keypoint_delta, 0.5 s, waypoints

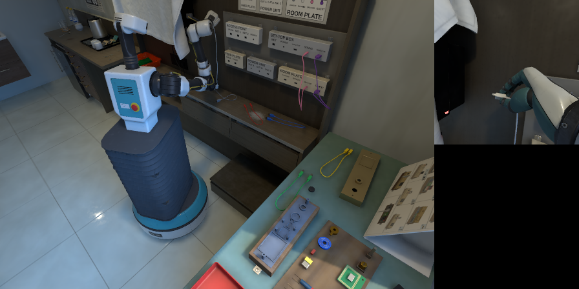R -83 423 1519, -18 56 81, 54 -63 56, 4, tips 15 35 124, 24 53 126, 7 54 126, -10 42 56, -22 42 51. Base. Camera 1643, -5 68 73, 100 7 0

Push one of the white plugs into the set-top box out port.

R480478475503494506498499500t503524490i497486494m498488494r500499501l500500500 B500500500
